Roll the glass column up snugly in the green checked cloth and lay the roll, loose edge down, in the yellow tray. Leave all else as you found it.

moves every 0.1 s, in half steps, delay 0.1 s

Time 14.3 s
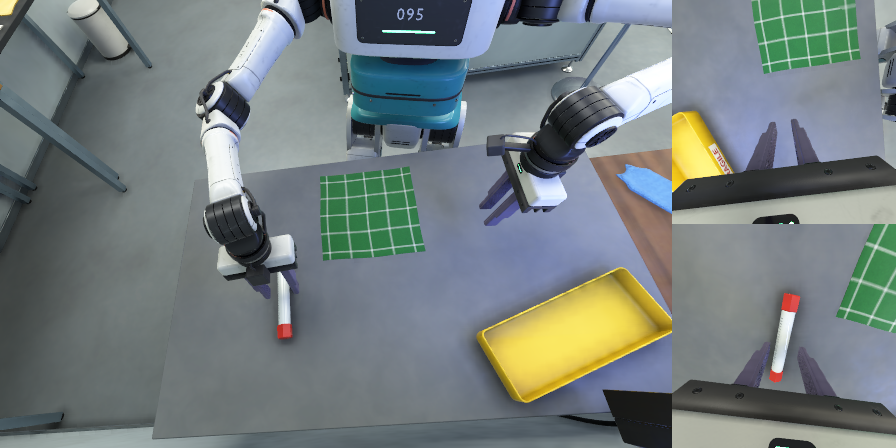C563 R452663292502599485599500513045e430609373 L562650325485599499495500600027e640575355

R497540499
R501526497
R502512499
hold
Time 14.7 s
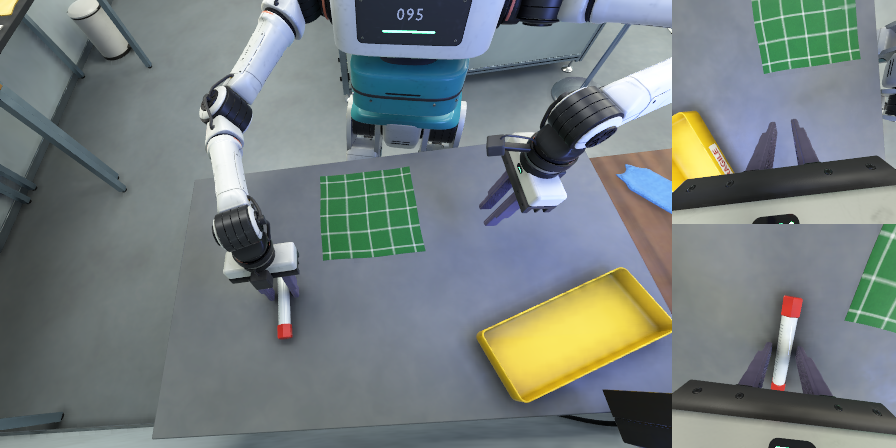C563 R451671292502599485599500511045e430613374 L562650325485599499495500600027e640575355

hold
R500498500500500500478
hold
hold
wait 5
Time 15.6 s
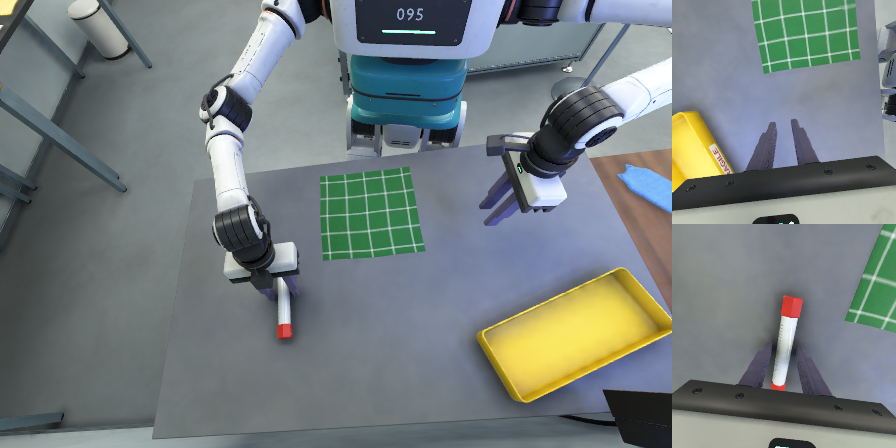C563 R451670292502599485599500511045e430613374 L562650325485599499495500600027e640575355

hold
hold
hold
R503480501500500500495
R504452502
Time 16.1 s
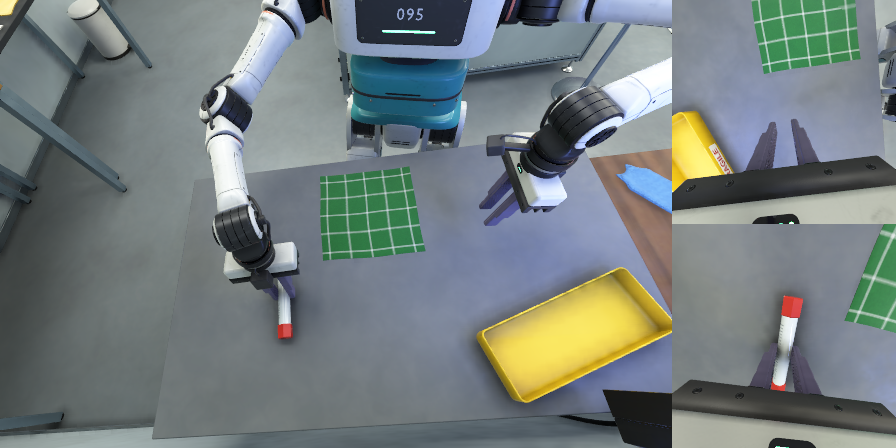C563 R451670292502599485599500511026e430613374 L562650325485599499495500600027e640575355

R513446511500490500500
R525464523500478500500
R533484529500470500500
R538494533500466500500
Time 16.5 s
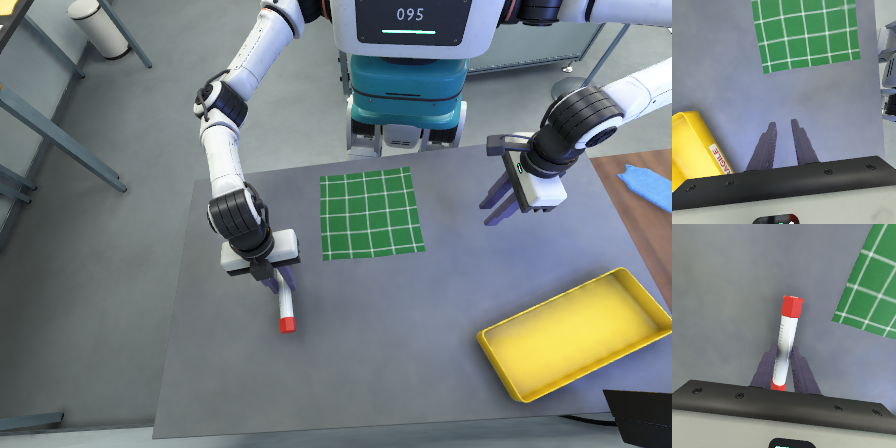C563 R454661295503599485598500519026e428610374 L562650325485599499495500600027e640575355

R542498536502464499500
R540500537502464499500
R540500537502464499500
R542500536500464500500
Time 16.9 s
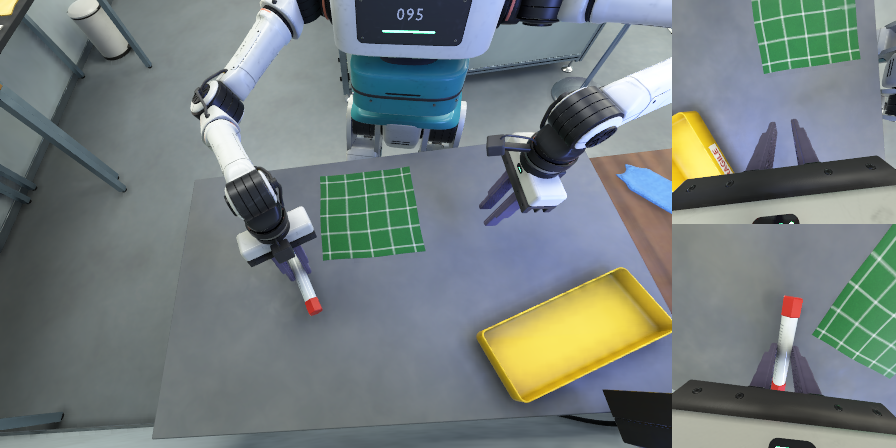C563 R463661302507599486590500544026e425611377 L562650325485599499495500600027e640575355

R543500538500464500500
R541500539500464500500
R540500537502466499500e504514502
R542500536502466499500e506510499
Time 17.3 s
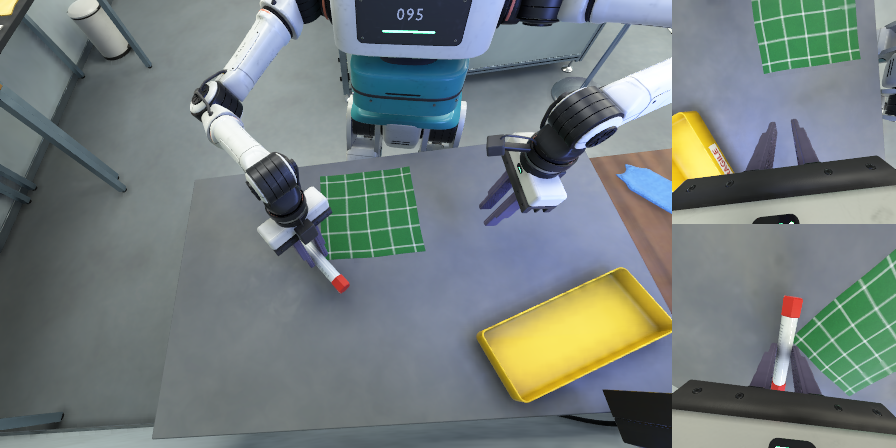C563 R472661311510599488574501567026e424613378 L562650325485599499495500600027e640575355

R543500538500464500500e504508500
R542500536500464500500e503504498
R540500537502464499500
R540500537502464499500
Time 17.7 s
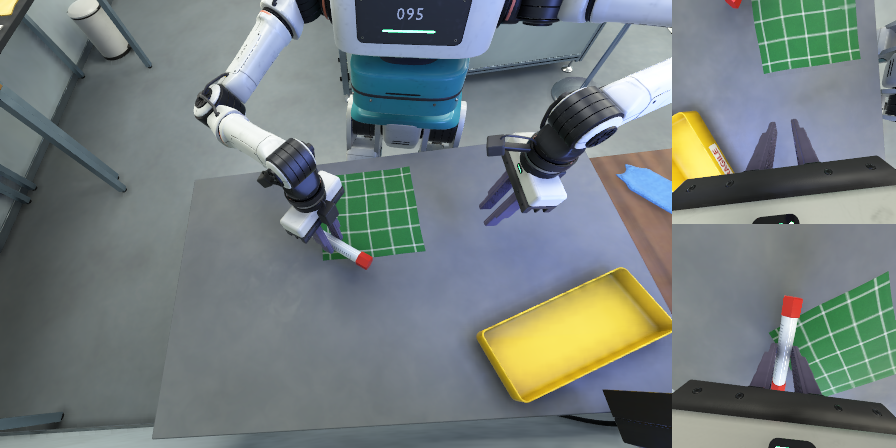C563 R481661319512599491553501585026e425615378 L562651325485599499495500600027e640575355

R541500539500464500500
R541500539500464500500
R543500538500464500500
R542500536500466500500
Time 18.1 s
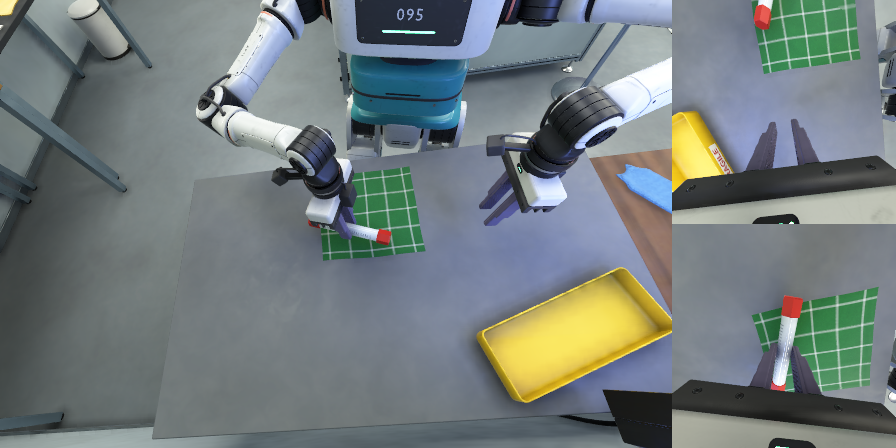C563 R490661327514599495528501596026e426616378 L562650325485599499495500600027e640575355

R536502534502466499500
R532504530502466499500
R525518523500474500500
R519534517500486500500
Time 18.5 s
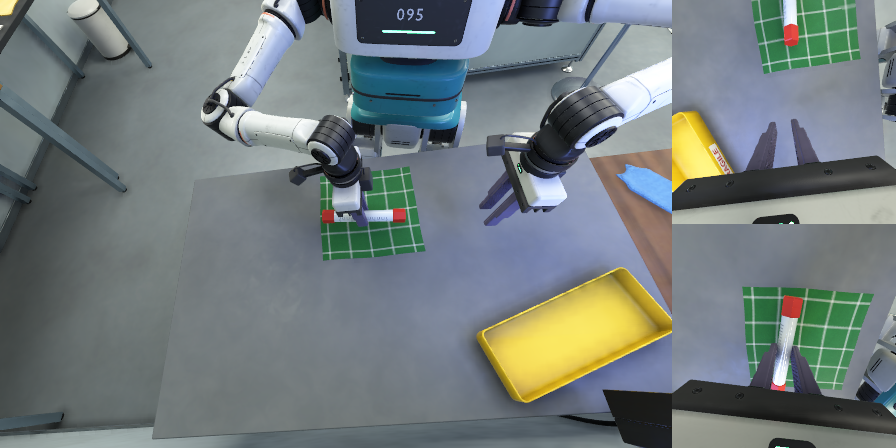C563 R498662335515599500501500600026e429616376 L562650325485599499495500600027e640575355

R511538510
R505532504
R500518500
hold
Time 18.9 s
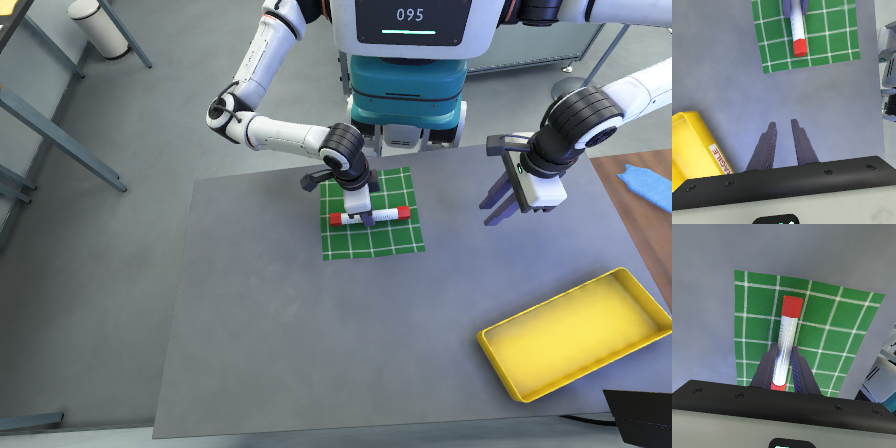C563 R501669337515599501495500600026e430620377 L562650325485599499495500600027e640575355

R500500500
hold
R500500500500500500514
hold
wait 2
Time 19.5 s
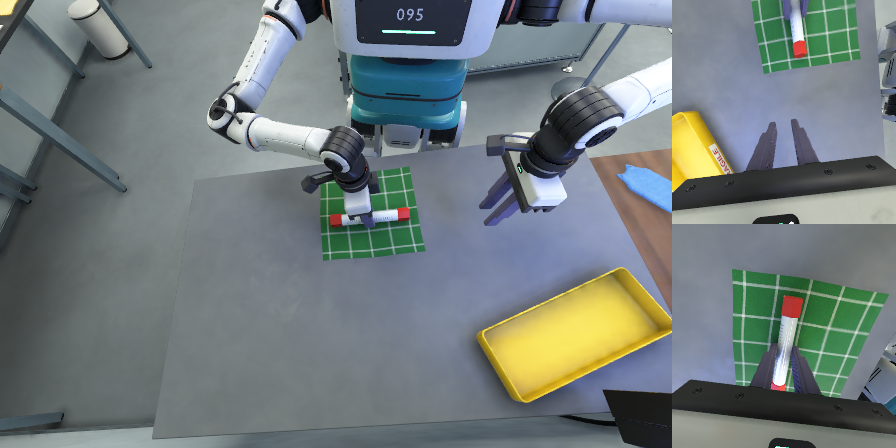C563 R501670337515599501495500600026e430620377 L562650325485599499495500600027e640575355

hold
R497484499 L480506498
R493464500 L452512493
R480460486 L428520489
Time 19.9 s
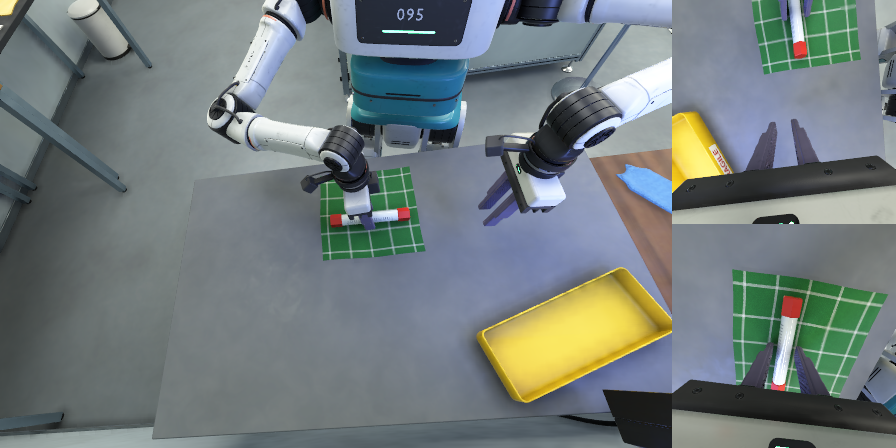C563 R501669337515599500495500600040e429620377 L560651325485599499495500600027e639575354

R464468466500500500494 L414524488
R450482450 L405526488
R443496443500500500491 L404526487498500501503
R446506443 L409526486e413506463
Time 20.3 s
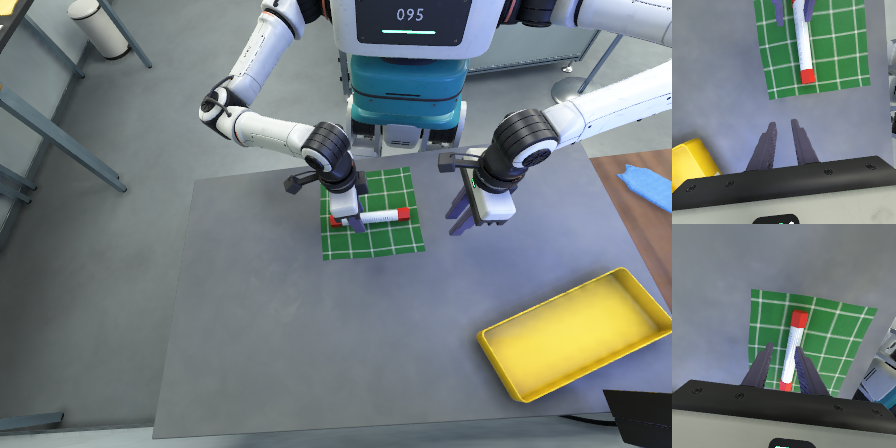C563 R493662330515599500495500600037e427615376 L542656322486599500495499600027e623575343

R450510446 L414528488e418506471
R461516458 L434532490
R475526473 L458538492
R489532485 L479540496
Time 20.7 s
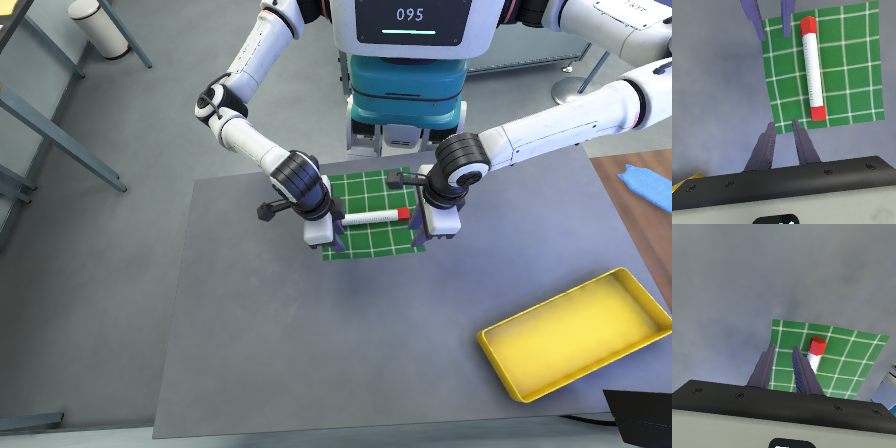C563 R483664319515599501495500600031e427613376 L524662320486599500495500600030e605577336

R497532495 L493538500
R500522500 L499526498
hold
hold
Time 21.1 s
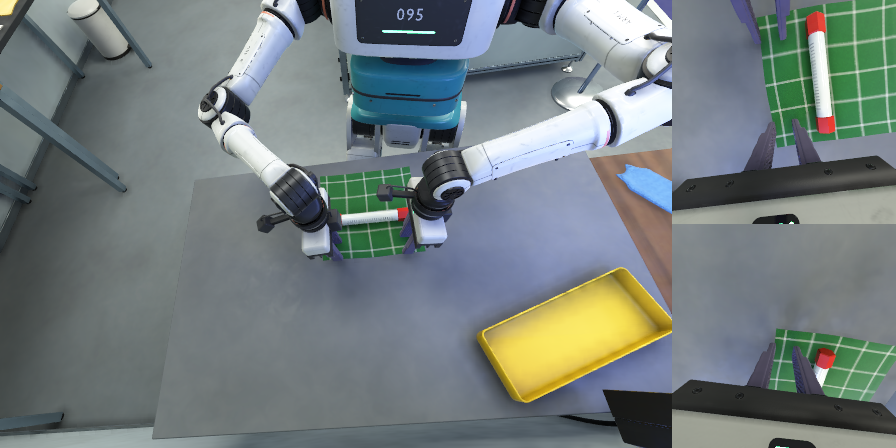C563 R481670317515599501495500600031e427615377 L521670319485599499495500600030e601581334

hold
L500500500
R500502500 L500502500
R502506499 L502506499
R502512499 L502510499
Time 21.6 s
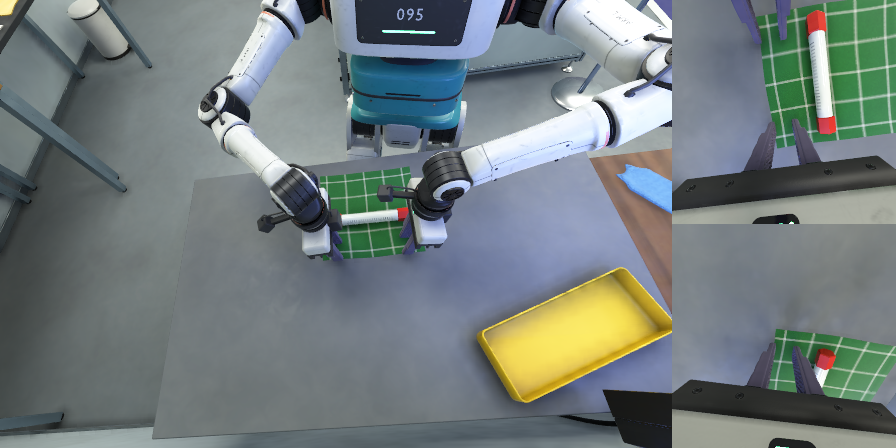C563 R481671317515599500495500600031e427616377 L521671319485599499495500600030e601581334

R502510499
R500508500500500500493 L500502500500502500493
L500504500
hold
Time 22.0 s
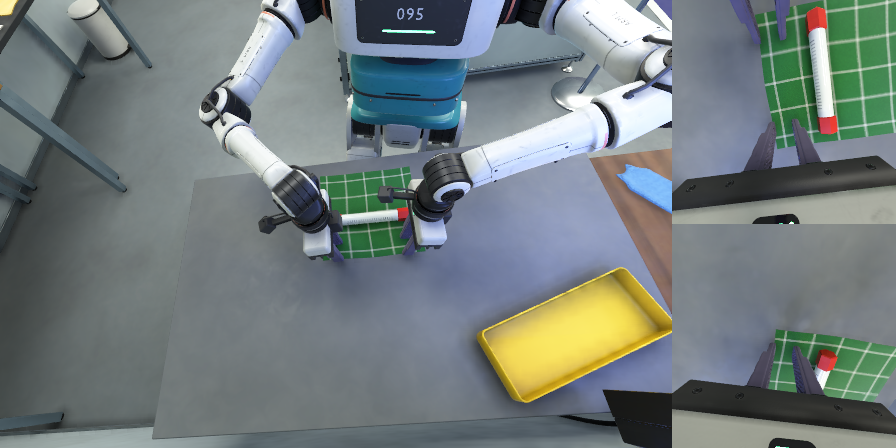C563 R482672317515599500495501600031e427616377 L521671319485599499495500600030e601582334

R500508500501500502504 L500506500500500500504
R500508500501500502493 L500506500500500500493
hold
hold
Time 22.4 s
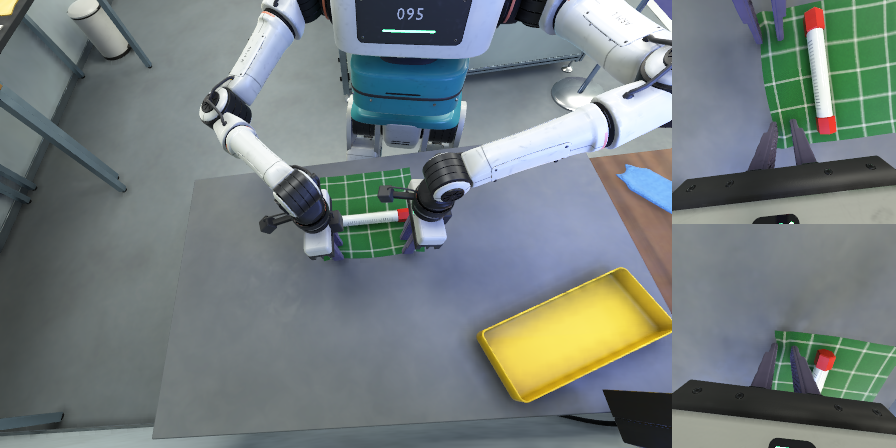C563 R482672317514599500495500600025e428616377 L521672319485599499496501600024e601582334

R500506500502500499493 L500508500502500499504
L500508500502500499494
R500508500500500500495
L500506500501500502494
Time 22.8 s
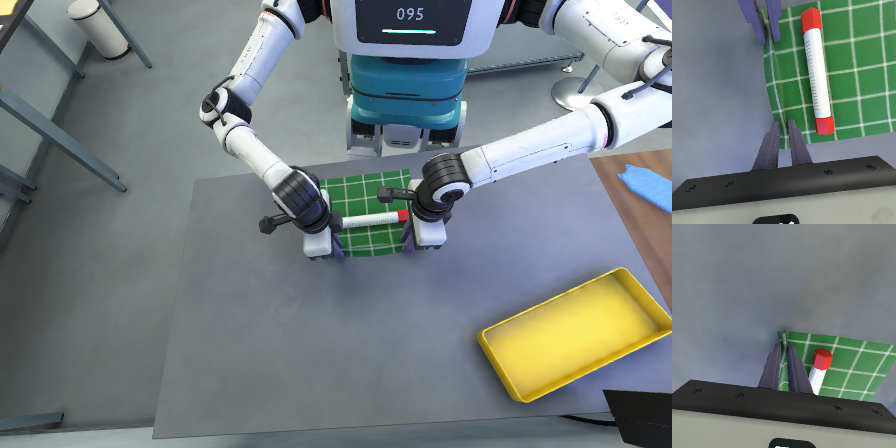C563 R482672317515599500495500600007e428616377 L521672319485599499496500600017e601582334

R500508500500500500497
L501506502500500500496
L501508502
hold
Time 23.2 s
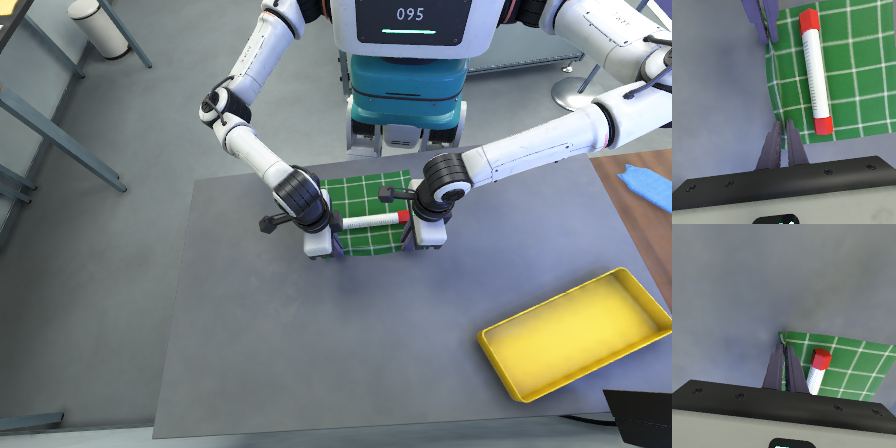C563 R482672317515599500495501600006e427616377 L521672319485599498496501600011e602582334

L501506502502498499497
R498508501502500499504
hold
hold
